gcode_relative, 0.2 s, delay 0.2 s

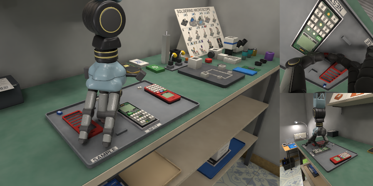R 480 -309 15, 0 0 -100, -29 96 0, 8, tips 0 -17 158, 30 123 158, 0 14 160, -30 124 158. Camera 170 102 345, 41 -80 -44, -89 -46 0

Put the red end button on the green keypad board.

G91 G1 X1.1 Y0.1 Z1.6 A0.0 B0.0 C0.0 S6.1
M100 (index) 0.0 -1.0 0.8
M100 (ring) 0.0 -1.9 1.4
